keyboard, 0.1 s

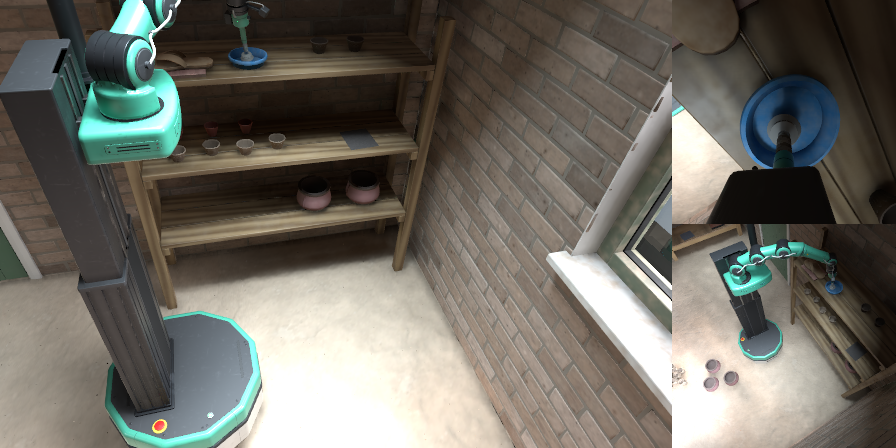R -273 679 1596, 4 97 22, 20 -22 95, 40. Camera 1847, 4 67 74, 100 -5 0

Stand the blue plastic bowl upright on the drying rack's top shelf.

> d9 r8 s17 k1
